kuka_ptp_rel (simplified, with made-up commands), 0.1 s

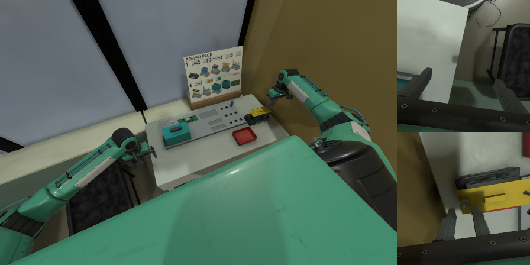R joints 21 63 -16 65 64 -86 -10, 508 -724 865, 0 0 -100, 9 100 0, 28. L joints 43 34 -68 110 52 -96 67, 473 122 845, 0 0 -100, 0 100 0, 110. Torso joints 716. Base. Camera 119 -31 1494, 50 -23 -83, -41 -91 0

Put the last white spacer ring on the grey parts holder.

; hold
